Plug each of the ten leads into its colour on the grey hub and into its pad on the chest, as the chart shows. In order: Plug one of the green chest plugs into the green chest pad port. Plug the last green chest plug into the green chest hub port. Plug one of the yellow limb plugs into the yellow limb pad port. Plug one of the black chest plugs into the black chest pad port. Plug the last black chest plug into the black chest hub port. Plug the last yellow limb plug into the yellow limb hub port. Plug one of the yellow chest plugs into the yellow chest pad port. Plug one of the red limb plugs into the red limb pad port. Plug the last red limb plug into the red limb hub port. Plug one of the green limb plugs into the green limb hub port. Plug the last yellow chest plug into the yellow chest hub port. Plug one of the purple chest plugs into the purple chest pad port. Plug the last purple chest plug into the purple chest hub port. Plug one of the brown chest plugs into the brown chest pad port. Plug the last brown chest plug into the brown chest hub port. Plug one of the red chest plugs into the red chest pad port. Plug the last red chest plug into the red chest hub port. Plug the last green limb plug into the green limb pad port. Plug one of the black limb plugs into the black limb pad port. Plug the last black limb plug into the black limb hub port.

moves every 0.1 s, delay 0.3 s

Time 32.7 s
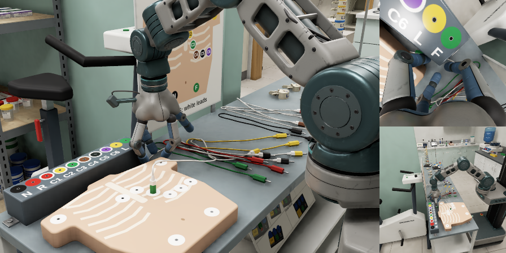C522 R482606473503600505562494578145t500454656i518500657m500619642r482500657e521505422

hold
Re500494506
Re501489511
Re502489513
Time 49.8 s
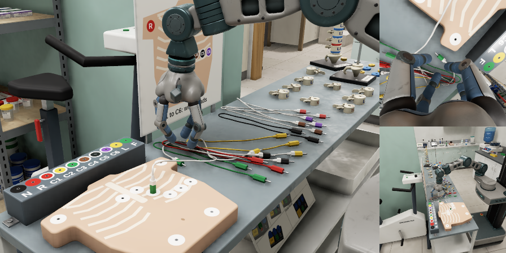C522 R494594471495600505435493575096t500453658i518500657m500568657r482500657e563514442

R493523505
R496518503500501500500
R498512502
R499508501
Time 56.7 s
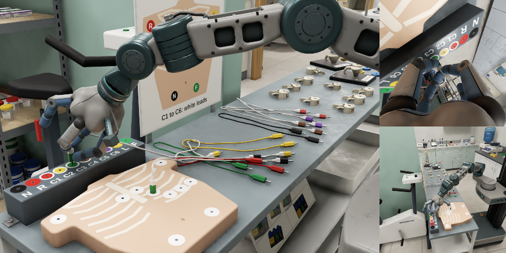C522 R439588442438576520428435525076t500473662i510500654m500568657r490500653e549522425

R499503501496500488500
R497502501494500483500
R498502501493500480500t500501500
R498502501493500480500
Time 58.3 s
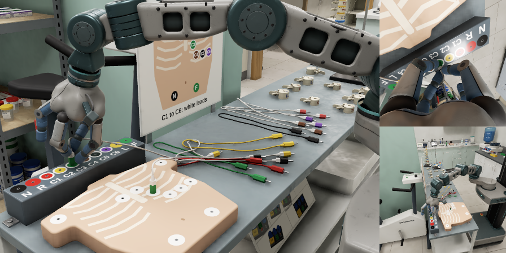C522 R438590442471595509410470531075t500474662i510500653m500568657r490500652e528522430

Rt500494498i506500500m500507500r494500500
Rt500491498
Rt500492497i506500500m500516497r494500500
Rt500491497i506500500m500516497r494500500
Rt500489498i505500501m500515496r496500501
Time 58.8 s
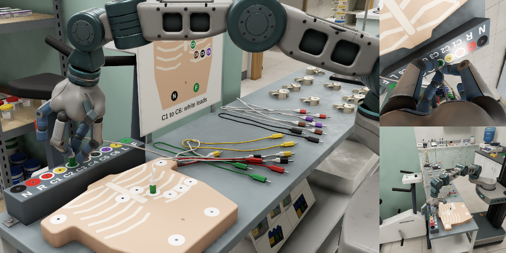C522 R439590442472596509410470531080t500472661i512500653m500571657r488500653e528523430

Rt500488499i503500502m500513496r498500503
Ri499500502m500510497r502500502
Ri497500502m500508498
Rt500498500i498500502m500506499r501500502
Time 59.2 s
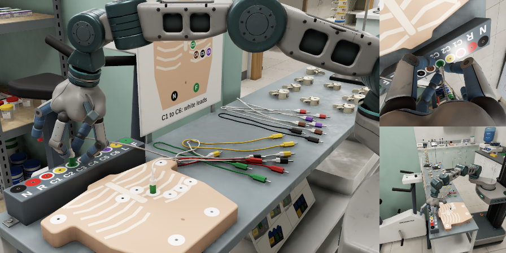C522 R439591442472596509410471531109t500459658i519500654m500588654r482500653e529523430

Ri500500502m500506499
Rm500506498r498500502
Rm500506498
R500498500m500507497r499500501
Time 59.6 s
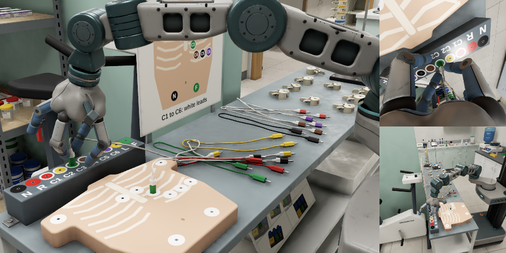C522 R439590442472596509410470531125t500453658i517500656m500598652r483500656e529523430

R500487500m500507497
R500474500m500506497
R503464500m500506497
R508462501m500505498
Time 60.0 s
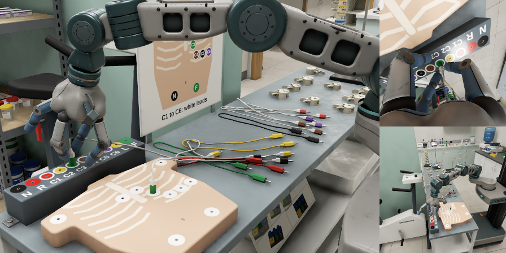C522 R439590442472596509410471531133t500453658i518500657m500605649r482500657e529522430

R524469505499498499500m500505498
R540482508499495497500m500505498
R550491511499495497500m500505497e544486510
R552496511499495497500m500505497e547487507
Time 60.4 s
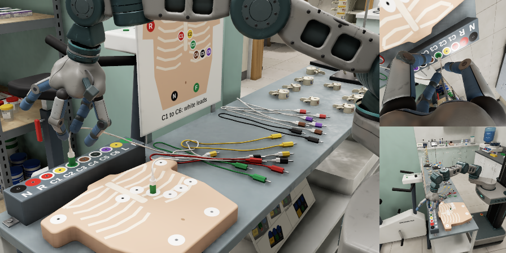C522 R441575443472595509410470531140t500453658i518500657m500612646r482500658e533514430

R553498510499495497500m500503498e548487505
R553498510499495497500
R553497510499495497500
R552498511499494497500
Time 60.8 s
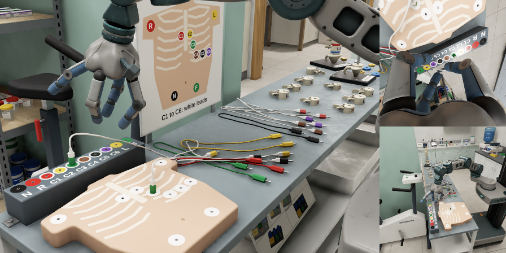C522 R462572447474596506407474525146t500453658i518500657m500618643r482500658e552508433

R552499512499494497500
R552499512499495497500
R551501514499495497500
R550504517500495497500
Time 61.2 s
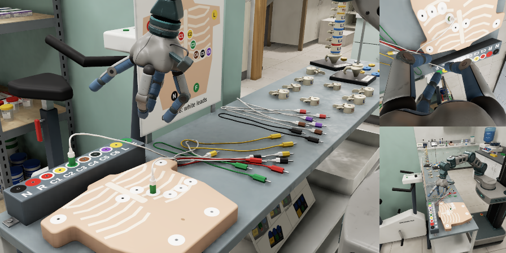C522 R484570452477597504404477517147t500453658i518500657m500618643r482500658e571500434

R549507520500495496500e531493499
R547509522499495496500e527497502
R545512524499495497500e525498503
R544514527500495497500e521499504
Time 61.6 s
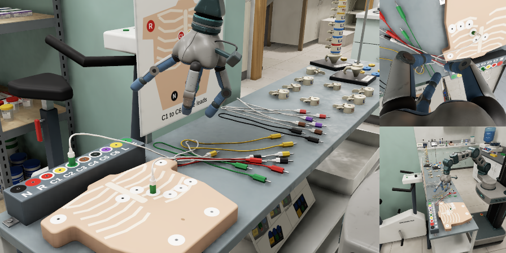C522 R505571459480598502403480510147t500453658i518500657m500618643r482500658e586495433

R543515528500495497500e518501506
R541517529500495497500e516502508
R540518530500495497500e514503510
R540517530500496497500e513504511
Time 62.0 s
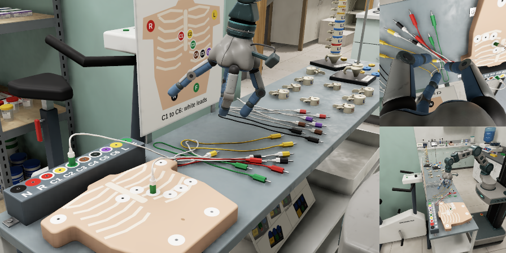C522 R524577470484599500401484503147t500453658i518500657m500618643r482500658e596494435

R541517529500496497500e514505510
R541517529501495497500e513508509
R540517529501495498500
R538517528501496498500
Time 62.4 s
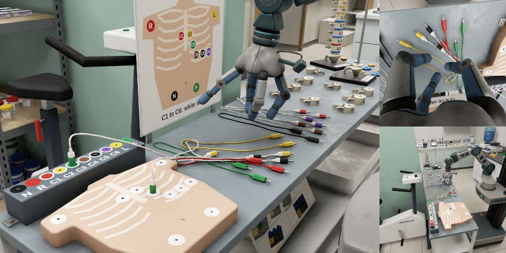C522 R541584483488599499401488496147t500453658i518500657m500618643r482500658e602496439

R529519521500497498500
R518518513500498498500
R508511506
hold
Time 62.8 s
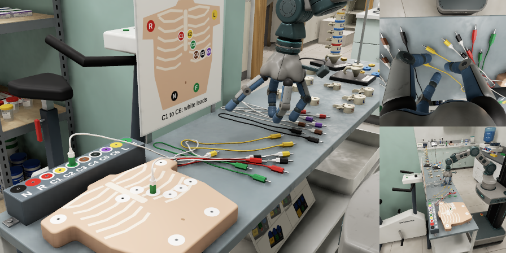C522 R558591495491600499401491489147t500453658i518500657m500618643r482500658e606500444

R500500500501500500500
hold
hold
R498509496500496500500
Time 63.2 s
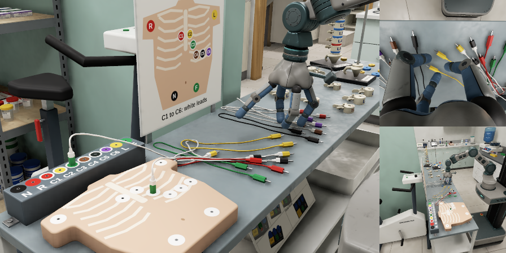C522 R561595497492600499401492487147t500453658i518500657m500618643r482500658e606501446

R497519492500492500500
R497523491500491500500
R498520492500492500500
R498515495500495500500e497508500
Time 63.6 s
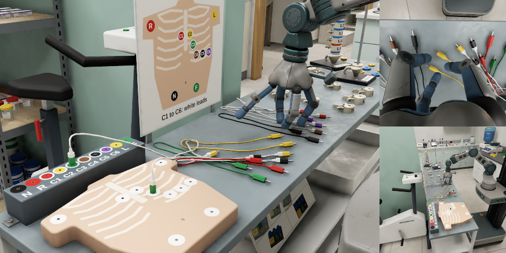C522 R561598496492600499402492483147t500453658i518500657m500618643r482500658e605502446

R499511497
R500507499
R500506500
R499504500
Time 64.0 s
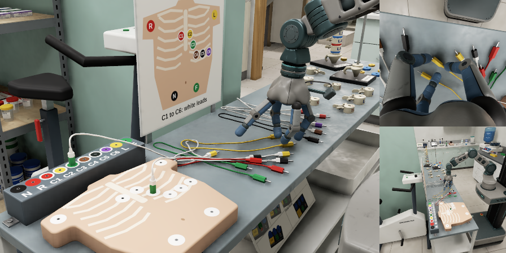C522 R560606493493600498404492474147t500453658i518500657m500618643r482500658e604505446

R500502500
Rt500501499
hold
hold
